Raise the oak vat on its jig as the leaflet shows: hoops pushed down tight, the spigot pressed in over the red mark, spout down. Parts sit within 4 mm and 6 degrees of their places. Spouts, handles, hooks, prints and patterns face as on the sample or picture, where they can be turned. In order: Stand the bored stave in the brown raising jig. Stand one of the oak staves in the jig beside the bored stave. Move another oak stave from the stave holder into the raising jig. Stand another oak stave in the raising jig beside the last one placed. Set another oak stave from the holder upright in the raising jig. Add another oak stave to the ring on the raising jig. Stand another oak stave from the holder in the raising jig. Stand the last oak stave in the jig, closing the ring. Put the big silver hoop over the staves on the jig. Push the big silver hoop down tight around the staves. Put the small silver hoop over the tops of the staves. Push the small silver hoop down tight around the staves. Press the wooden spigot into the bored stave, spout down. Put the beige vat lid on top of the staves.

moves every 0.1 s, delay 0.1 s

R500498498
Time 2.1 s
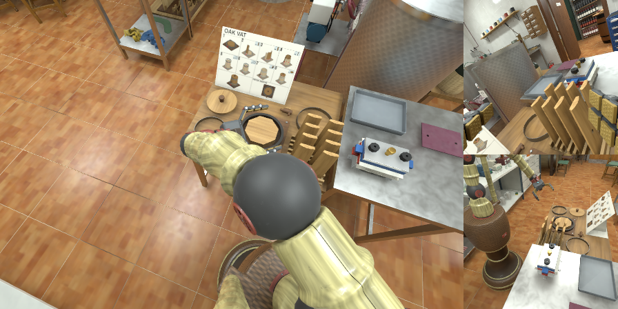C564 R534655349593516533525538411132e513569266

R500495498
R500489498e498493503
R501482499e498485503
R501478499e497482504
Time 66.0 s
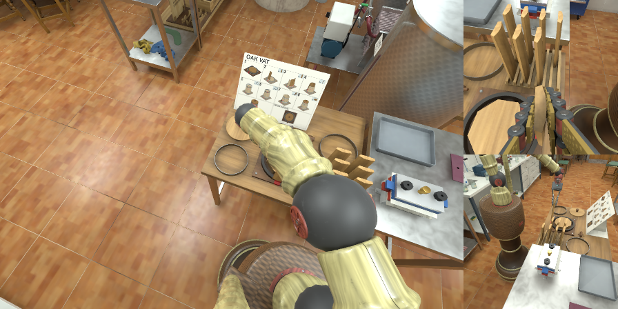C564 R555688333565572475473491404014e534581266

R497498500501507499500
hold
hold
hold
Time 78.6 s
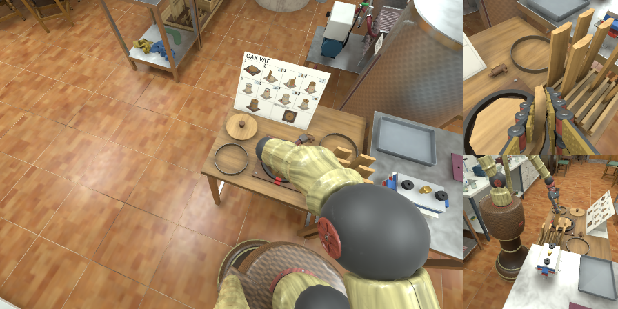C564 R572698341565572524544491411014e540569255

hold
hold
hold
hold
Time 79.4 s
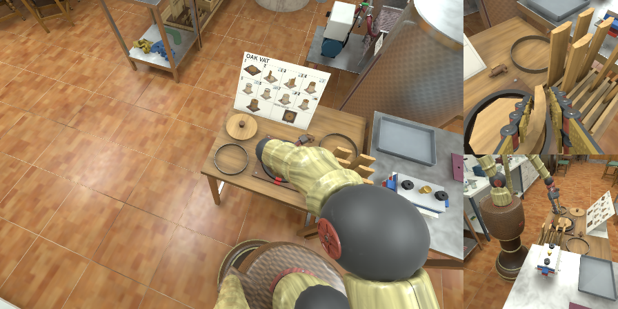C564 R572698341565572525544491411027e540569255

hold
hold
R500486499
R500472500500501500504
R503459501500502500500
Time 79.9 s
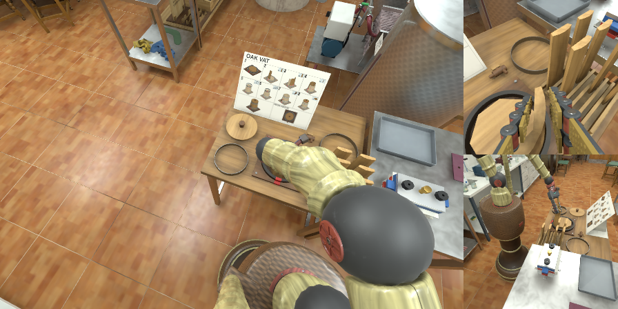C564 R572693341565572525544491411027e540566253

R508455499500505500500
R518458497500511500500
R528465496500517500500
R533473495499520500500
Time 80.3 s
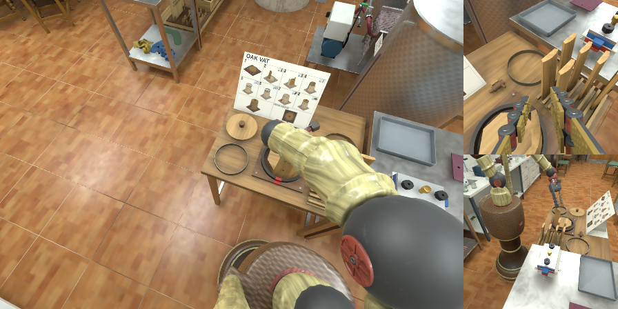C564 R578677341567572516531492405031e543559250

R534478495499521499500
R533487493499521499500
R533496492500521499500
R533505493500520499500
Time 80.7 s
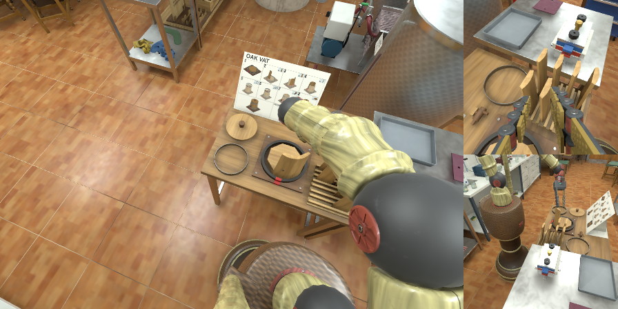C564 R592671338569572494502490400031e546560257

R533512493500520499500
R532519494500519499500
R530522494500518499500
R523519494500515500500
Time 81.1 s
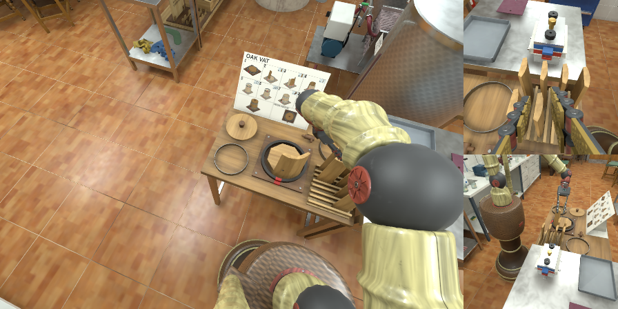C564 R605679336565572475474490404031e552566270

R516513495500510500500
R508506496501505499500
R503501497
hold
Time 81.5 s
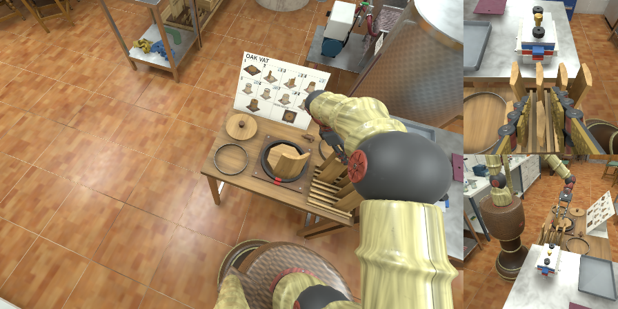C564 R609683335562571468464490407031e554569274

hold
R500503500
R500509500
R500514498
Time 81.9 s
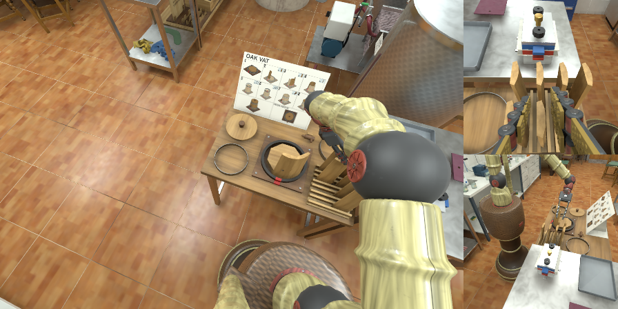C564 R609685336563571469465490407031e554571275

R500517497500500501500
R500520496
R500522496500500500500
R499520496
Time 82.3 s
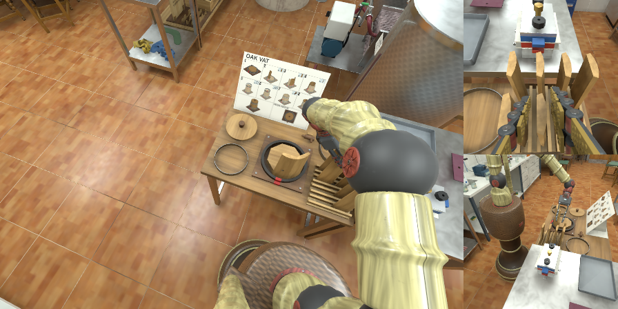C564 R609694335562572468464490407031e555575278

R499514497
R500506498
hold
hold
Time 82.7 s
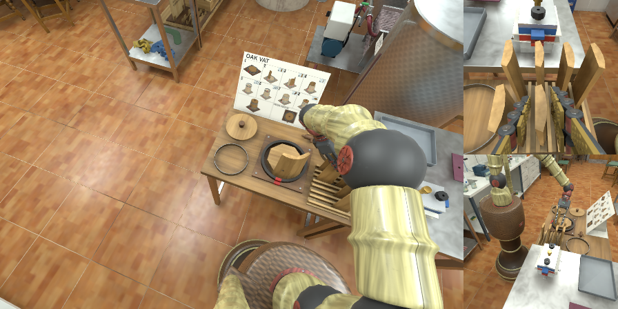C564 R609698334562571468464490407031e555577279

R500498498500500500469
hold
R500499499
hold
hold
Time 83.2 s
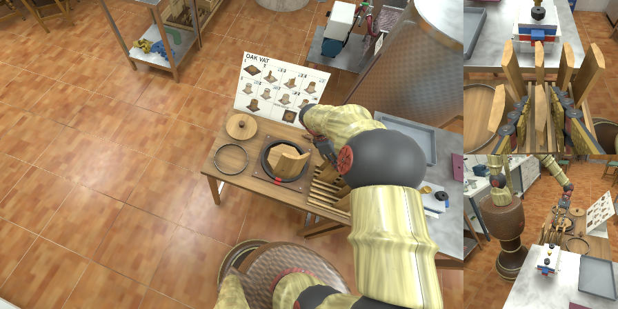C564 R609698334562571468464490407026e555577280

hold
hold
hold
hold
